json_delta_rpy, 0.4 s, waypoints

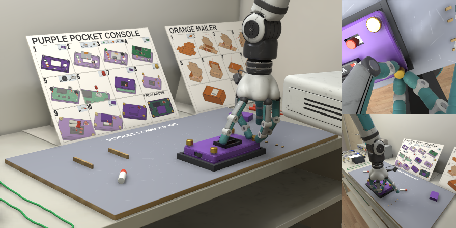R 387 102 60, 0 0 -100, -86 -50 0, 12, tips 0 -14 147, 101 -33 138, 8 12 146, -8 12 147, -101 -33 138. Base. Camera -617 859 424, 86 -45 -25, -46 -89 2

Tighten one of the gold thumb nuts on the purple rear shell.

{"arm": {"position": {"x": 0.2, "y": -0.1, "z": 0.2}, "rotation": {"roll": 0.0, "pitch": -0.1, "yaw": -0.1}, "grip": 0.11, "thumb": {"thumb_x": 0.0, "thumb_y": -2.5, "thumb_z": 0.3}, "index": {"index_x": 0.7, "index_y": 0.1, "index_z": 0.2}, "middle": {"middle_x": 1.5, "middle_y": 1.3, "middle_z": 0.1}, "ring": {"ring_x": -1.4, "ring_y": 2.2, "ring_z": -0.1}, "little": {"little_x": -0.8, "little_y": 0.1, "little_z": 0.2}}, "base": {"forward": -0.1, "left": 0.1, "turn_left": 0.0}}
